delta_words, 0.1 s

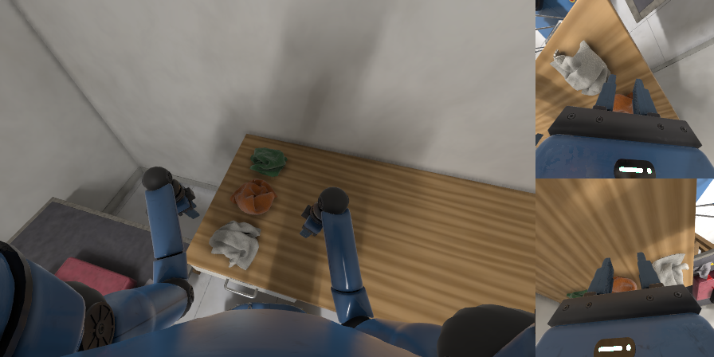R 140 718 300, -14 99 8, -54 -1 -84, 43. L -279 728 372, 18 98 5, -46 3 89, 32. Base. Head 3 54. Camera 1687, 0 81 58, 100 0 0

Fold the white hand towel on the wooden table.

R left 6 down 4 away 9 tipaway 1 ccw 9 tipright 1 close 3 L right 8 up 2 near 16 ccw 2 B500500500 E500500
